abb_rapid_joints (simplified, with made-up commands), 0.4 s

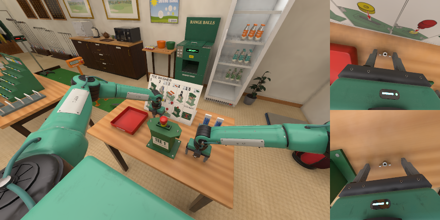R joints 91 13 -118 104 -98 62 -87, 473 8 18, 1 1 -100, 1 -100 0, 94. L joints 88 47 -114 84 -89 65 -143, 637 349 18, -1 0 -100, 0 -100 0, 46. Torso joints 644. Base. Head 26 42. Camera 132 38 642, 67 32 -67, 44 -90 0
T_ROB_R: MoveAbsJ [90.8,12.9,-118.3,104.4,-97.5,62.3,-87.2], v10, fine, tool0;
T_ROB_R: g_MoveTo 93.8;
T_ROB_L: MoveAbsJ [88.5,47.3,-114.4,84.3,-88.5,64.7,-143.1], v10, fine, tool0;
T_ROB_L: g_MoveTo 46.0;
Set_torso [644.4];
Set_base [0.0,0.0,0.0];
Set_head [25.9,41.9];

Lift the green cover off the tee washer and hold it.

T_ROB_R: MoveAbsJ [93.0,13.7,-116.8,106.1,-95.5,63.9,-87.4], v60, fine, tool0;
T_ROB_L: MoveAbsJ [90.4,48.4,-113.7,85.9,-88.1,66.8,-142.9], v60, fine, tool0;
Set_base [-0.1,0.0,0.0];
